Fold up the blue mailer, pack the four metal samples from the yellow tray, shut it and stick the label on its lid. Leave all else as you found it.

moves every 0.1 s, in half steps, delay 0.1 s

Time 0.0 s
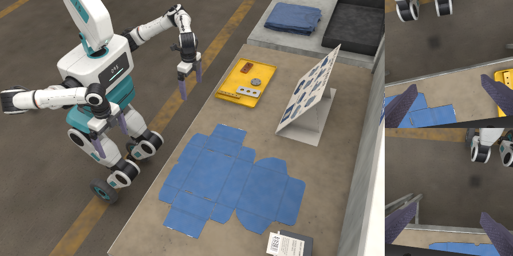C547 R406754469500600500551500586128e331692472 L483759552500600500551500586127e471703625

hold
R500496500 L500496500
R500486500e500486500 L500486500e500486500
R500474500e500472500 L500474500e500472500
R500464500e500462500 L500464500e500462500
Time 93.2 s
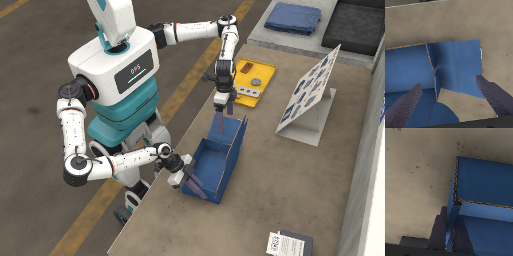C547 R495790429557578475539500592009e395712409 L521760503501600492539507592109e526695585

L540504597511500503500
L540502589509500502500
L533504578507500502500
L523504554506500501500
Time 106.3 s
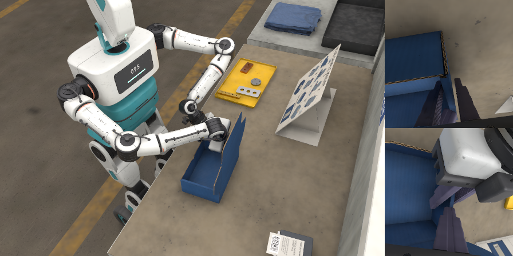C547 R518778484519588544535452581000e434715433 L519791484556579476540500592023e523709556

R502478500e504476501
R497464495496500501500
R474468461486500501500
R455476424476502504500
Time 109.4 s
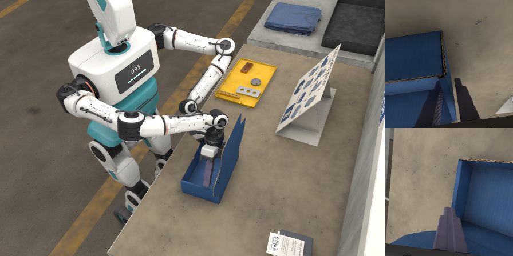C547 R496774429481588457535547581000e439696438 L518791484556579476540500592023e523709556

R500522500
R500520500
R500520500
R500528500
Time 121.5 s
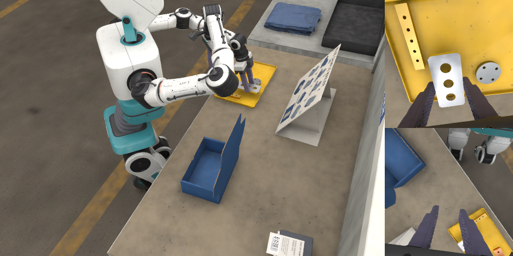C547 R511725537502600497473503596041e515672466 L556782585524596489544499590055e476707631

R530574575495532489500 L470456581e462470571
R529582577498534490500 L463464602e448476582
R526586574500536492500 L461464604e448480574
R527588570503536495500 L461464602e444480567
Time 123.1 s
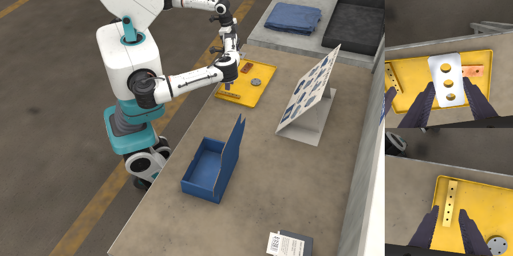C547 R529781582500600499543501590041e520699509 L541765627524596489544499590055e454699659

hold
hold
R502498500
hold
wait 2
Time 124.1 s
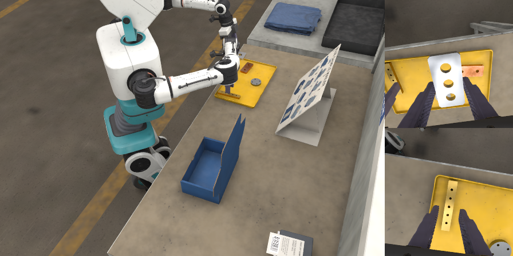C547 R530790582500600500543500590041e520704509 L541765627524596489544499590055e454699659

R500542500e497518505
R500528500500502500500e498512507
R500514500e499506502
R500504500
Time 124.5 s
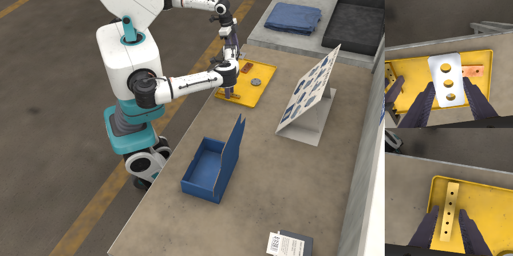C547 R529797582500600500543500590041e519707511 L541765627524596489544499590055e454699659

hold
hold
R500500500500500500460
hold
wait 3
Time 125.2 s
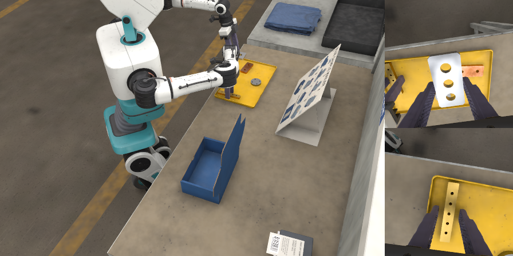C547 R530796582500600500544500590033e519707511 L541765627524596489544499590055e454699659

hold
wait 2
R500494500
R500486500
R500468500
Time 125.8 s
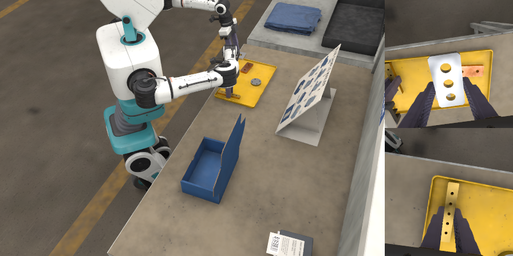C547 R530796582500600500544500590020e519706510 L541765627524596489544499590055e454699659

R500452500 L495496497500498500500
R500436500 L474486488501486504500
R499424494e503454489 L449476477502472508500
R491416471499498496500 L428466468503462512500
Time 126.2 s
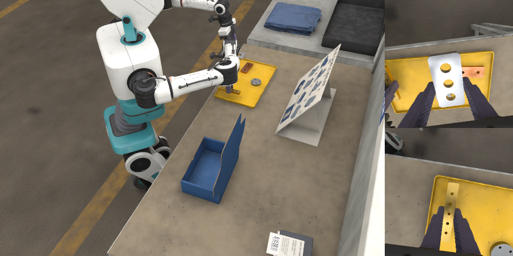C547 R530785582500600500544500590020e520699508 L537763625523597491537500593055e452696661

R484410444496496491500 L415462463504456516500
R485406428493496489500 L412458459502454518500e488464503
R488406423493496487500 L410458458500454518500e490462500
R493406421492494483500 L410460458498454517500e490468500
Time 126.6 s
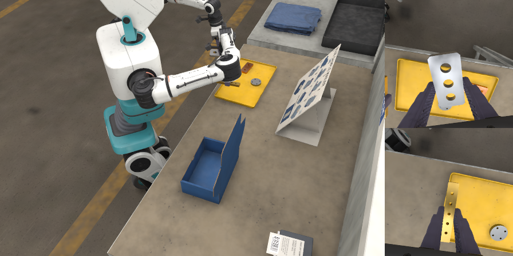C547 R527765569508600498541499591020e521685495 L519755617514599500504500600055e449689662

R497406420489494480500 L410460460498454517500e492474500
R500404422489496480500 L419464464495458515500e490476500
R498402424489496482500 L435470470495466514500
R495400427492496485500e472444443 L463482482498480509500
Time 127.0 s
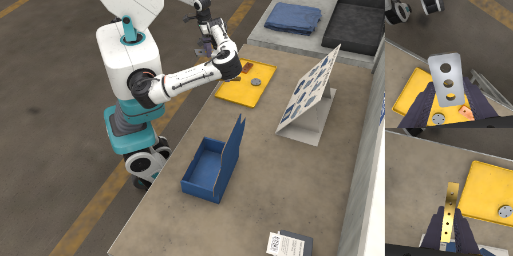C547 R526744552523597492537499593020e517672481 L501747609504600501472500596055e446684662

R490400432493498489500e470448443
R486410442496498491500e472458451 L498498499
R487428454496498493500e477470462
R492458473e485484481
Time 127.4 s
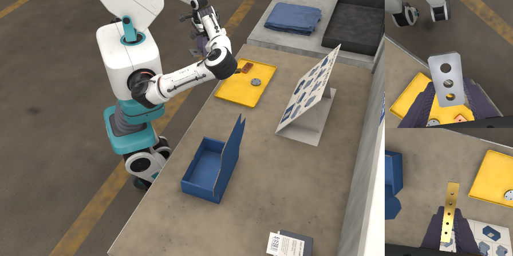C547 R524724538532594490535499594020e511662470 L498746607501600501466500594055e446683662

hold
hold
hold
hold
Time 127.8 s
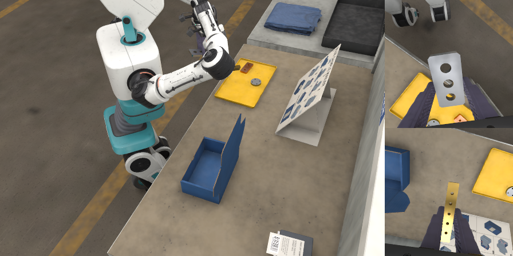C547 R523720536532594489535500594020e511662470 L498746607501600501466500594055e446683662

hold
B496500505
B484500519
R496496501 B470499536
L492496500 B462498547
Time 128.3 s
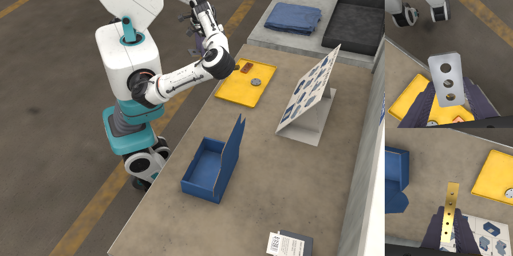C547 R517721540532594490529500596020e508662473 L488746610500600501461500592055e433683661

B464499545
B474499532
B489500512
R506502499 L506502501 B493500492
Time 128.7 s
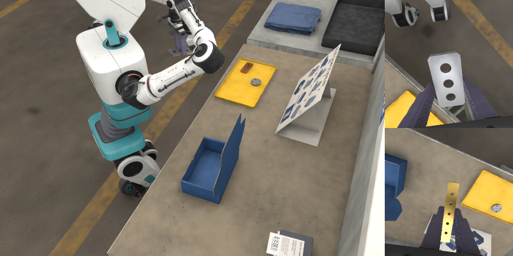C547 R505720546534594494520500598020e503662478 L469745612502600501452500588055e409683658

B484500475
L499498496 B470501462
R492494494 B459502450
B450503440
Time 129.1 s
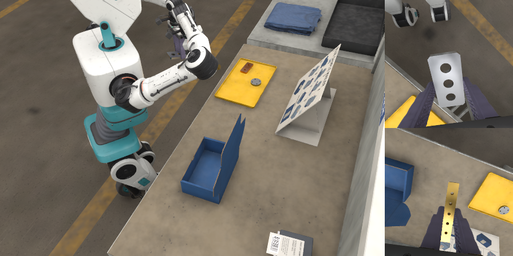C547 R498721532532594491528500596020e486662462 L468746601501600500460500592055e414683651

R500498498 B445503433
L500498498 B443503430
B444503430
B447504434
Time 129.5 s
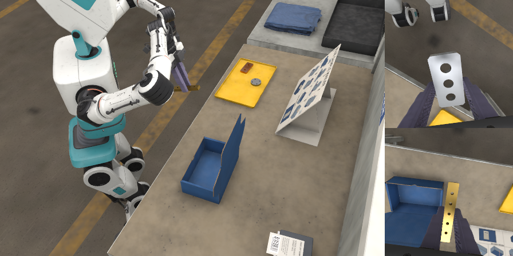C547 R474720502530594485547499588020e447662434 L459746576501600501480500598055e416683635

B452503441
B461502451
L500500502 B472501464
B483501479
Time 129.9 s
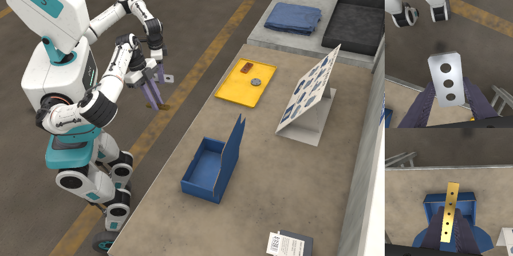C547 R449720481527594480562499579020e415662421 L447745557502600501497500600055e415683624

R505500505 L503502503499500502500 B496500491
R503500505 L501500504 B509500489
B521499476
R503502497 B532499460
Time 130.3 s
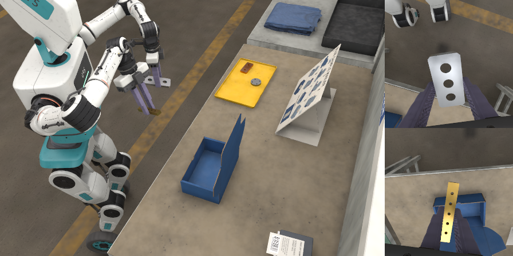C547 R449720476526594478566500575020e414662418 L451746552501600500503500600055e423684621

L503500495 B542498448
R501500498 B550497439
R501500498 B555496433
R499500496500502500500 B556496430
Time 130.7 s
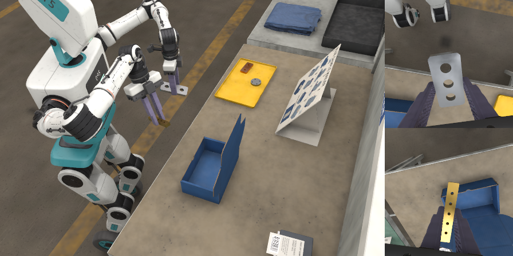C547 R460720459522594474577500564020e416662405 L473746533500600500518500598055e462684603

B554497432
R498498500 B550497438
B543498446
L498498500500500498500 B534498458
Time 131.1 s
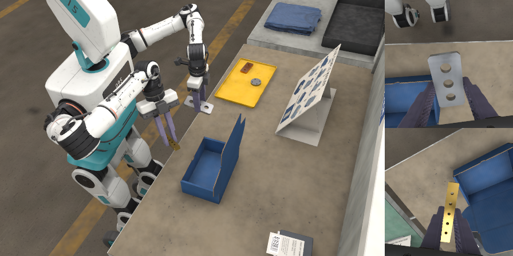C547 R469721435516594470589499546020e415662392 L498746504500600500537500593055e499684577

B522499472
R497496505 B510500487
L497498505
R499496504
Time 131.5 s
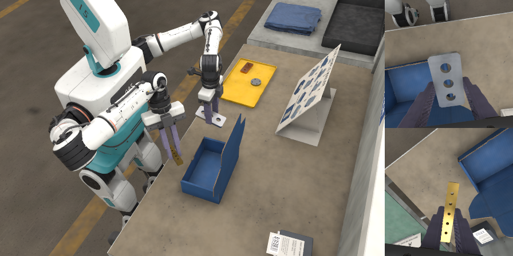C547 R471721426514594469592500540020e415662388 L505746493501600500544500590055e508683568

hold
R501498498500498500500
R500498500
hold
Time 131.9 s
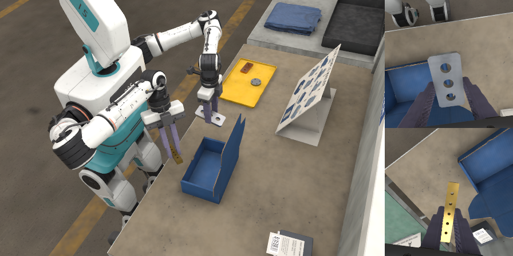C547 R471720426514594469591500541020e415662388 L504746494501600500544500590055e507684569

hold
L500498500
hold
L500500498
L506522480497498495500
L512548456493498487500
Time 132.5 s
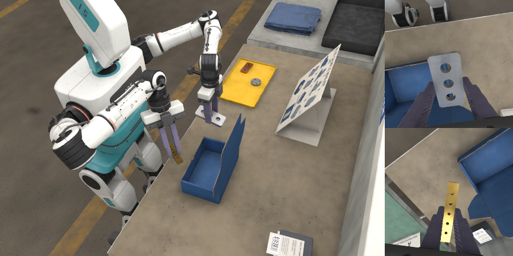C547 R471720426514594469591499541020e415662388 L505748492503600499543500590055e508684568

L515570435491496480500
L518580422490496476500
L517578426489496478500
L516566437489496482500
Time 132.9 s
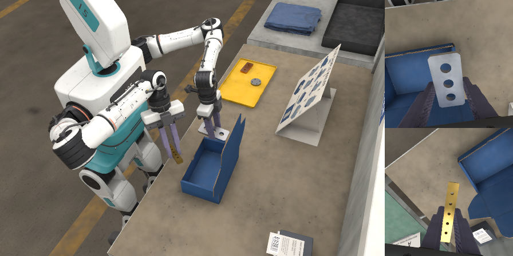C547 R471720426514594469591500541020e415662388 L508762478516598494541499591055e510690555

L509540461493498487500e502514465
L505514485e500498490
hold
hold
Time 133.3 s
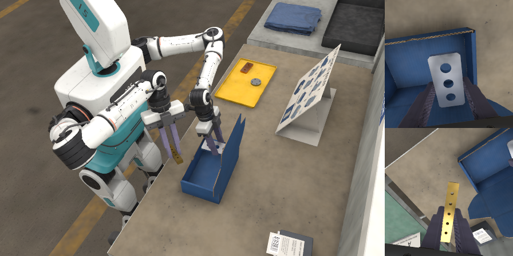C547 R471720426514594469591500541020e415662388 L510770471524597490540500592055e510692551

hold
hold
L498528500
L498558500
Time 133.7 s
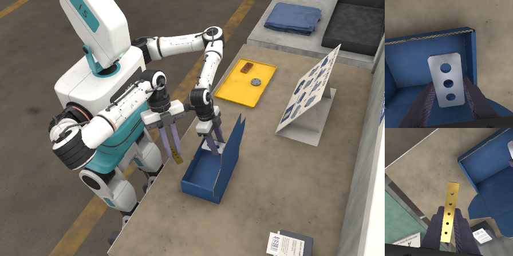C547 R471720426514594469591499541020e415662388 L510772471524597490540500592055e511693550

L498578500
L498584500
L499576502
L498558500e500524492
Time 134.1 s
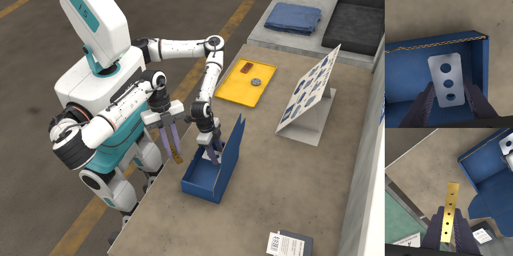C547 R471720426514594469591499541020e415662388 L509791472524597490540500592055e511703548

L498540500
L500526500
L500512500
hold
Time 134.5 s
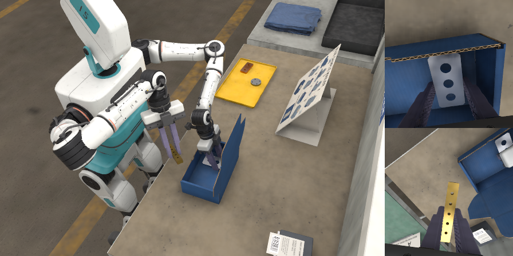C547 R471720426514594469591499541020e415663388 L509796472524597490540500592055e511706547

hold
L500500500500498500510
hold
L500500500498500500500
hold
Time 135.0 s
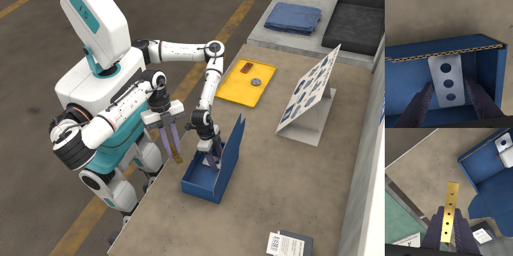C547 R471720426514594469591499541020e415663388 L509796471524597490539500592065e511706547

hold
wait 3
L500494500
L500484500
L500464500
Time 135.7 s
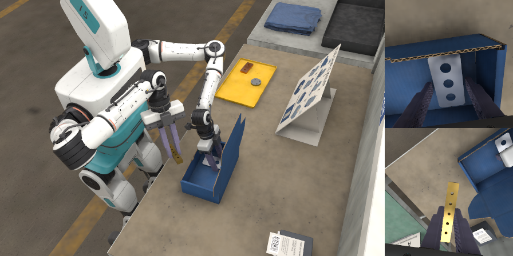C547 R471720426514594469591499541020e415663388 L509795472524597489539500592065e511705548

L498440500
L498422500
L500414500e498452507
R507516504502492501500 L507408511e496448517
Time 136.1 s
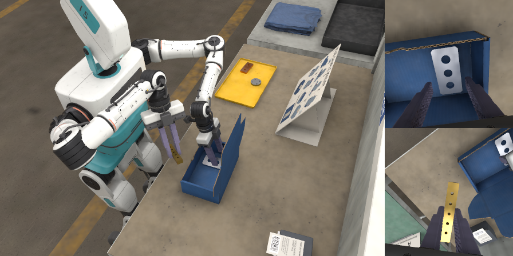C547 R471720426514594469591499541020e415663388 L509781471524597489539501592065e511697550

R522546513507480504500 L515402529e493448539
R534574523512468507500 L519396543
R544592529515460511500 L521392546
R549598531517458512500 L520398542502500500500
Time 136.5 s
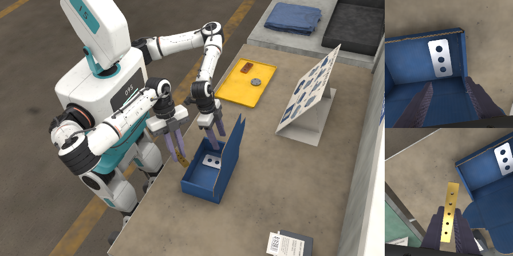C547 R478735430514597480580500560020e420672386 L513756480524596489539501592065e509686561

R549602531515456513500e541560500 L517412537
R546602530513456513500e544556510 L512438526
R546600530512456516500 L507474513
R544592529512460516500 L502496501
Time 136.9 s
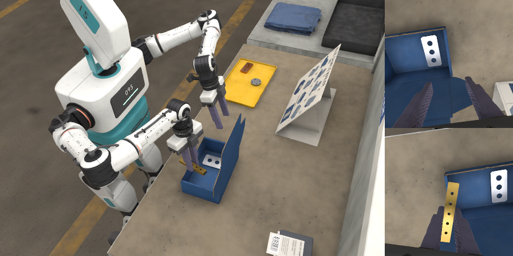C547 R488758437506600495556501583020e430686388 L516742485524596489540500592065e507681567

R539580524509464512500
R527554516504474507500
R512522507
R503502503
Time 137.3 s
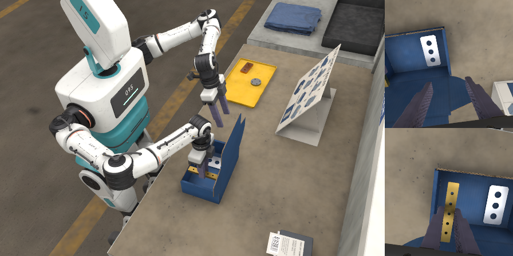C547 R494771440500600499539501592020e437694393 L516742485524597490539500592065e507681567

R498498500502500500500
hold
R500498500
R500514502e505498503 Le502492501
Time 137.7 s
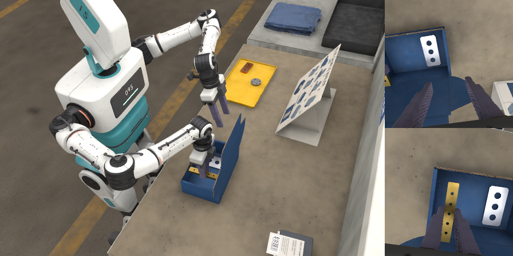C547 R494771440500600500539500592020e437694392 L516742485524597490539500592065e507681567

R500540502
R500566500
R500584500
R500580502500502500500
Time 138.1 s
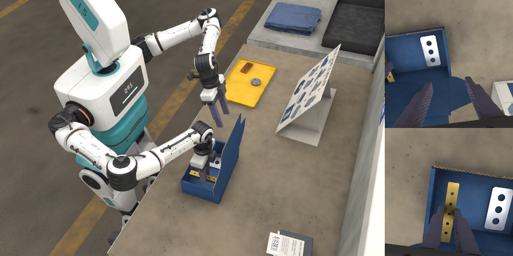C547 R494782441500600500539500592020e438701393 L516742485524597490539500592065e507680567

R499564502
R500546502
R500532500e506512507
R500520500
